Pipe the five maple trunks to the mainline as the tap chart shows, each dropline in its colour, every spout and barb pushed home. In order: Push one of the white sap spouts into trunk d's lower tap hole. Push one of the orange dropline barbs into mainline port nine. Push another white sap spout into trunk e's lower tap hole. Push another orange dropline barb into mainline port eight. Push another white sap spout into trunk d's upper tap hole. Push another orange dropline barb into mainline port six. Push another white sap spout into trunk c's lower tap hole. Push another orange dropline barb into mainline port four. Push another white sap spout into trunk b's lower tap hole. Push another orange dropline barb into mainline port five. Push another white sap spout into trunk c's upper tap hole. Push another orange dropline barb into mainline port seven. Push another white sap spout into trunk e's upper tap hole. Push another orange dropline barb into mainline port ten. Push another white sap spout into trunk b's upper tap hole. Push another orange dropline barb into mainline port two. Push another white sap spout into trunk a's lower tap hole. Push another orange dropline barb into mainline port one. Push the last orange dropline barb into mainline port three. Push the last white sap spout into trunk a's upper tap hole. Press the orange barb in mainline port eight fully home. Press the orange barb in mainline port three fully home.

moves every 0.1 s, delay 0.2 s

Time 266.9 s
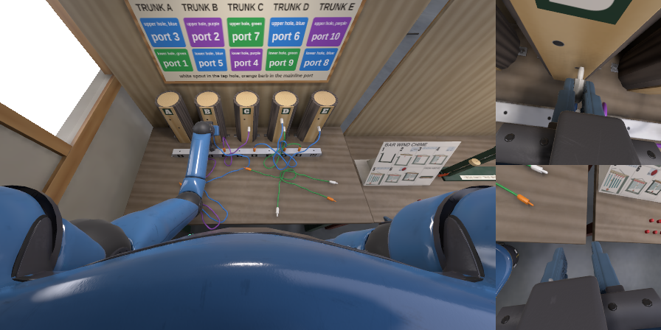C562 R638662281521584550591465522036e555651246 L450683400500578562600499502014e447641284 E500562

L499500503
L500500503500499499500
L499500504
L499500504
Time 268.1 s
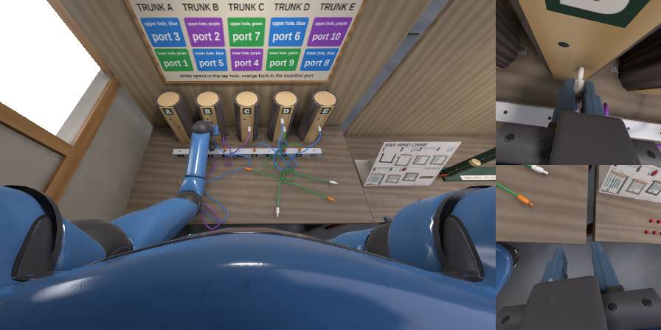C562 R638662281521584550591464522036e555650246 L450683400501579562600497502014e447641284 E500562

L497496504
L496496504501500500500
L497496504
L498496503
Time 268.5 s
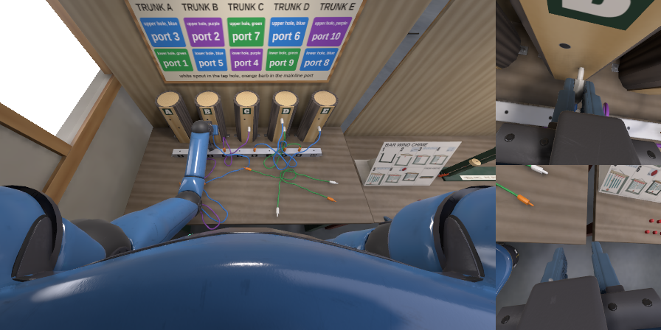C562 R638662281521584550591465522036e555650246 L449682400501579561600497502014e447641284 E500562

L500496504
L501498504
hold
L502497503
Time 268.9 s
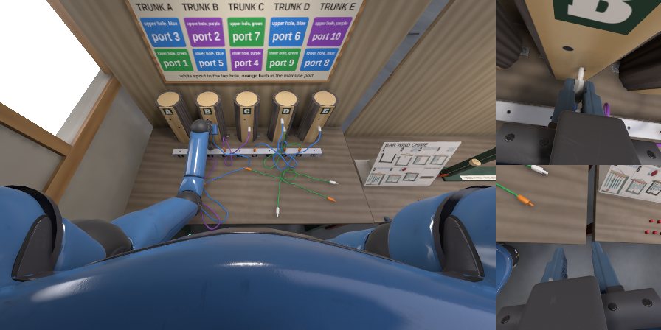C562 R638662280521584550591464522036e555650246 L449682400501579561600498502014e447641284 E500562

L503497504
L504498504
hold
hold
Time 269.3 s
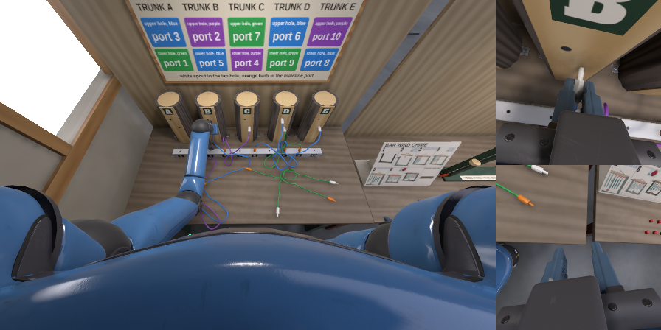C562 R638662281521584550591464522036e555650246 L449681400500579561600498503014e447641284 E500562

L503499504
hold
L502500504
L502500503
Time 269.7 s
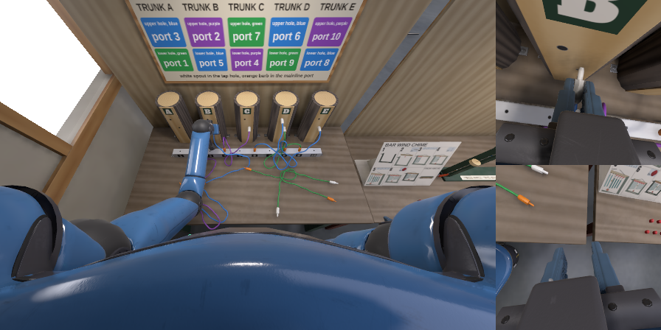C562 R638662281521584550591464522036e555650246 L450681400500579562600498503014e448641284 E500562

L503501504
hold
L502501504
L501502503
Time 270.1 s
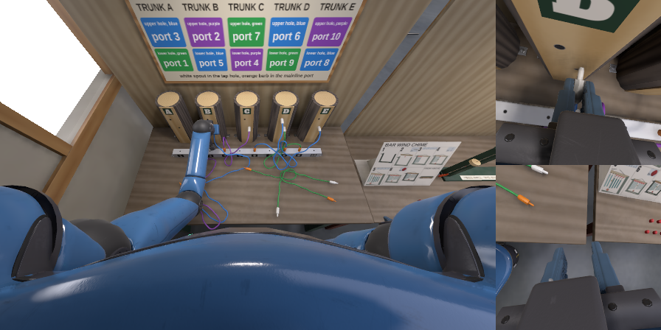C562 R638662281521584550591464522036e555650246 L451681400500579562600498503014e448641284 E500562

L501502504
L501503504
hold
L500503503
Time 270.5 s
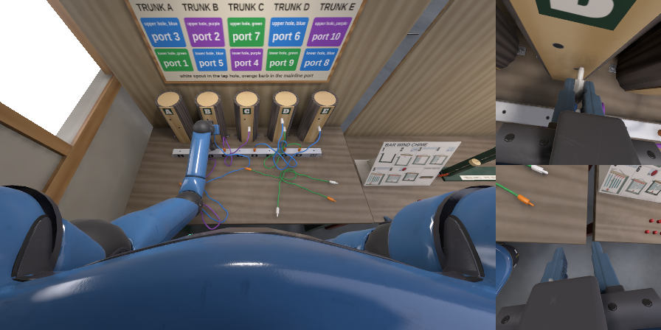C562 R638662281521584550591464522036e555650246 L451682400501578562600497502014e448641284 E500562

L499503503
L499503504
L499502504
L498501503
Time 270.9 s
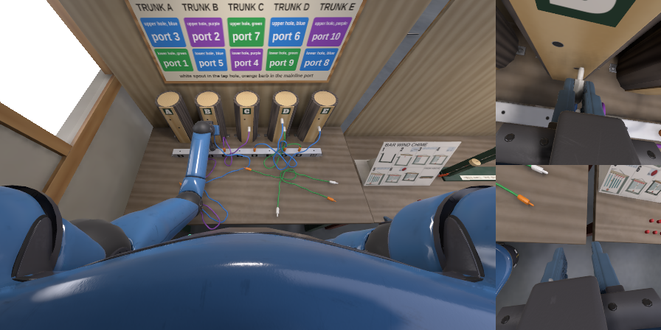C562 R638662281521584550591465522036e555650246 L451683400501578562600497502014e448641284 E500562

L497501503
L497502503
L497501504
L496500503
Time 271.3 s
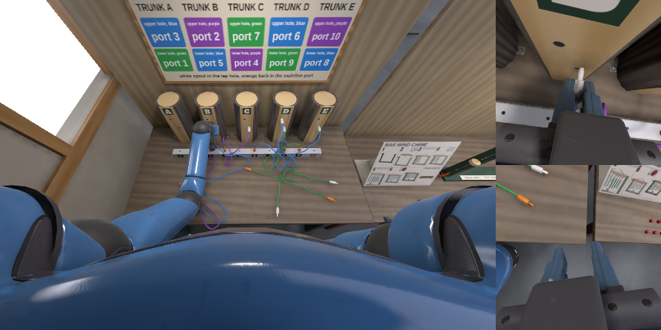C562 R638662281521584550591465522036e555650246 L450683400501579562600497502014e447641284 E500562

L497501503
L499501503
L500501504
hold
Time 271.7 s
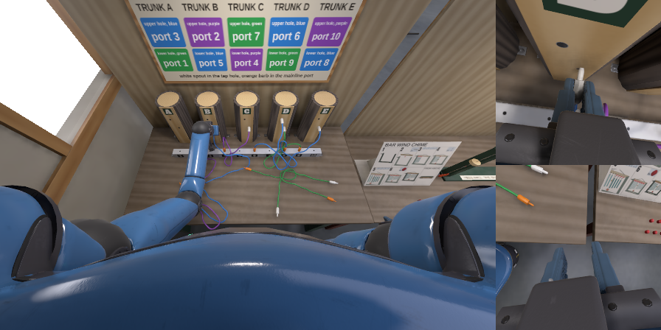C562 R638662281521584550591465522036e555650246 L450683400501578562600497502015e447641284 E500562

L500501503
L500500503
L498500503
L498501504
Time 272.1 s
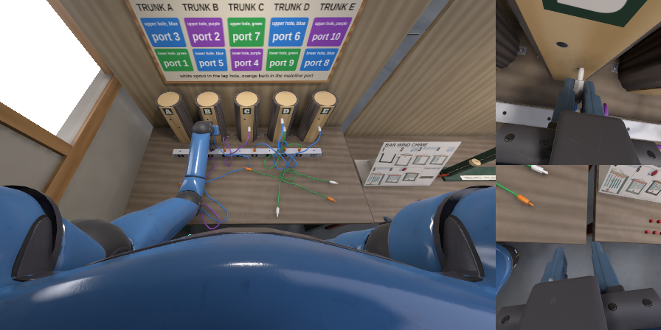C562 R638662281521584550591464522036e555650246 L450683400501578562600498502015e447641284 E500562

L498500504
L497499503
L495499503
L496499504
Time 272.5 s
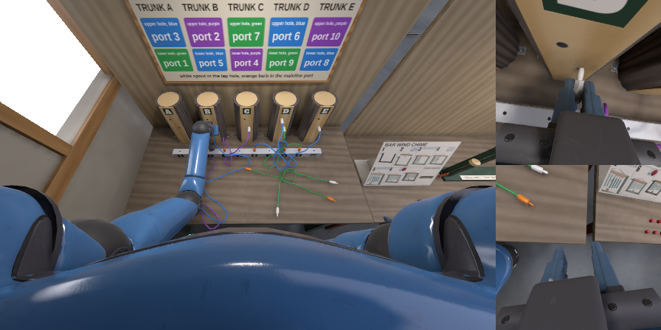C562 R638662281521584550591465522036e555650246 L449683400501579562600497502015e447641285 E500562

L497498504
L497497504
L497497503
L499497504
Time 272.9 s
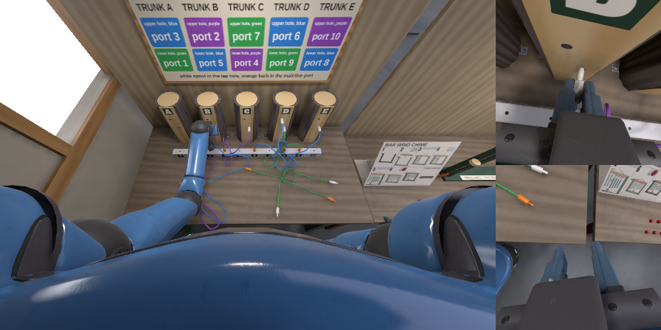C562 R638662281521584550591465522036e555650246 L449683400501579561600497502015e447641284 E500562

L500497504
L500496504
L501495504
hold
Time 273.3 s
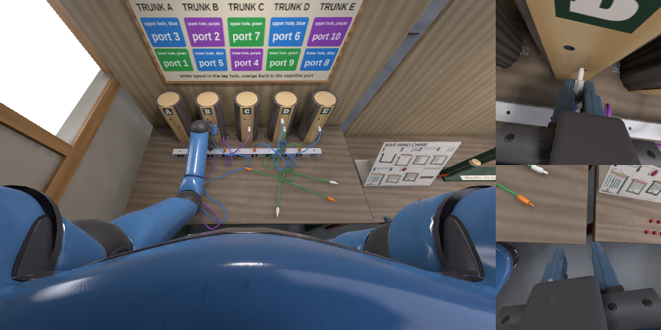C562 R638662281521584550591464522036e555650246 L448682400501579561600497502015e447641284 E500562

L501496504
L502495504
hold
L502497504
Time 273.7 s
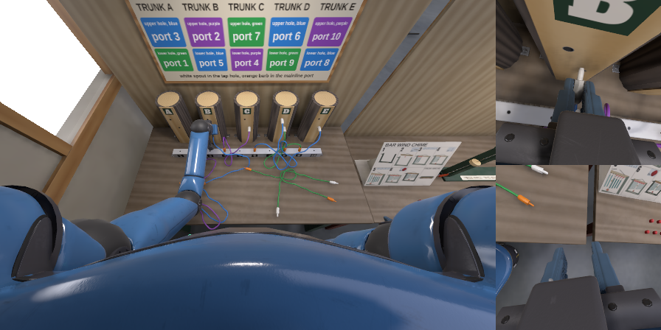C562 R638662281521584550591464522036e555650246 L449681400501579561600498502015e447641284 E500562

L502497504
hold
hold
L502498504
